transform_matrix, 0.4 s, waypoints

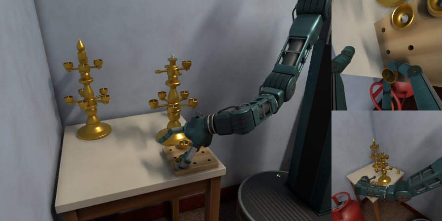R 659 139 767, 47 -28 -84, -54 66 -52, 71, tips 0 -80 153, 11 6 152, -34 20 153. Base. Camera 893 815 1252, -25 -88 -41, -96 29 -3
matrix: -0.698 -0.542 0.468 0.659 -0.699 0.657 -0.282 0.139 -0.155 -0.524 -0.838 0.767; gripper: 0.071; thumb: 0.000 -0.080 0.153; index: 0.011 0.006 0.152; middle: -0.034 0.020 0.153
base: 0.000 0.000 0.000

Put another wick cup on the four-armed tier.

matrix: -0.698 -0.542 0.467 0.659 -0.699 0.657 -0.282 0.138 -0.154 -0.524 -0.838 0.773; gripper: 0.056; index: 0.008 0.005 0.151; middle: -0.029 0.017 0.152
